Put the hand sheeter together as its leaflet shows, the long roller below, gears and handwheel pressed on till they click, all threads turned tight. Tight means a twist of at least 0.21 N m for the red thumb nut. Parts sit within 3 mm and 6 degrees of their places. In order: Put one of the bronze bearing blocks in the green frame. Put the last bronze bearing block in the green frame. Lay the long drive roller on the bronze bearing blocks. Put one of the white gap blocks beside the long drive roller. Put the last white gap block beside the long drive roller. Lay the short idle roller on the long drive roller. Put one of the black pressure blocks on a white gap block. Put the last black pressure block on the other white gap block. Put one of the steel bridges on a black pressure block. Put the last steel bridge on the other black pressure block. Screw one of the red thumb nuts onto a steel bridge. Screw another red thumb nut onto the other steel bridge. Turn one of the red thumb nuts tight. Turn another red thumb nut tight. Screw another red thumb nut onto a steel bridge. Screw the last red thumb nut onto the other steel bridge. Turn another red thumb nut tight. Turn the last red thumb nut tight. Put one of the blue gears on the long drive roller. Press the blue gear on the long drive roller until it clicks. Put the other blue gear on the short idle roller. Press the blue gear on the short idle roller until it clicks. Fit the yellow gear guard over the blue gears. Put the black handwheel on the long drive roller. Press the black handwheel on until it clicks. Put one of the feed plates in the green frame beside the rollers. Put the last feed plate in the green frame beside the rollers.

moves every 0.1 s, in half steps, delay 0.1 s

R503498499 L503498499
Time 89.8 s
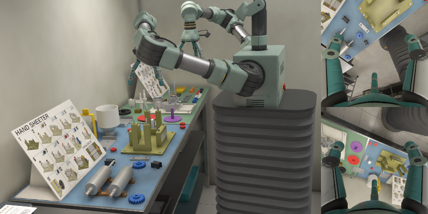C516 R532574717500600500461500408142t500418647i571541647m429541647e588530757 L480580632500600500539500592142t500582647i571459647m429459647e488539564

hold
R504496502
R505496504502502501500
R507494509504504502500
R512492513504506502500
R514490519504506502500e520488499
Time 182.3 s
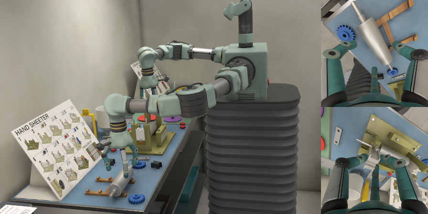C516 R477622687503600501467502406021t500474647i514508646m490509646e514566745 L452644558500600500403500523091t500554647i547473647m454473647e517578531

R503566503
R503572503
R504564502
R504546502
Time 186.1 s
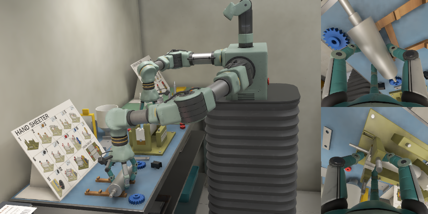C516 R477639687503600501467502406041t500464647i521512647m479513646e513578746 L452657558500600500403500523061t500539650i532480648m468479648e516582532

Li495509499m505509499
L506498500498500499500t500480496i498509499m502509499
Lt500481496i499510499m501510499
Li501510499m500510499
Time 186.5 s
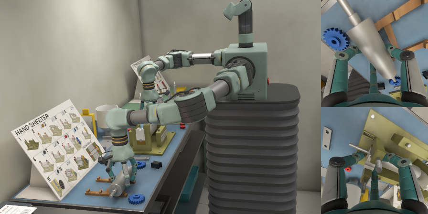C516 R477639687503600501467502406041t500464647i521512647m479513646e513578746 L452657558500600500403500523056t500537651i528479649m471479649e516582532

hold
hold
R504472502 L504472502
R504446502 L505442504
R507410505 L505402519
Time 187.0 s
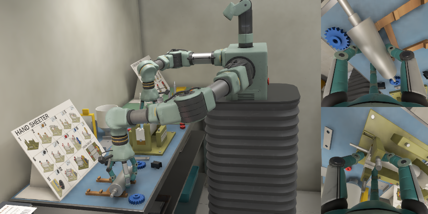C516 R477636687503600501467502406041t500464647i521512647m479513646e513577746 L452655558501600499403501523057t500537651i529479649m471478649e516582532

R514392514 L510374539
R528390537e504452506 L515372569e482458512
R546404562e534442555 L521386593500502500500
R564432587 L524412616
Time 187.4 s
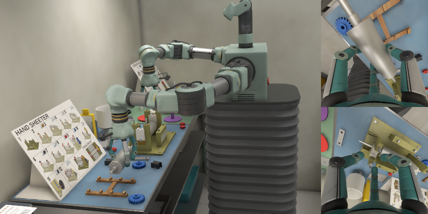C516 R480618690503600502467503406041t500464647i521512647m479513646e515566748 L454635566500600500403500523057t500537652i529479649m471478649e517576531

R573448601497500501500 L526428627
R580466606 L530444633
R580468606 L529450635
R578468605500500500500 L531452636502502501500
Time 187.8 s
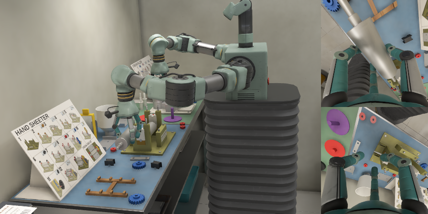C516 R493609709502600500467501405041t500464647i521512647m479513646e527559766 L458623589500600499403500524057t500537652i529479649m471478649e509570538

R580470606 L532452634
R580468606499500502500 L532452634
R580468606 L531450636
R580468606 L531450636
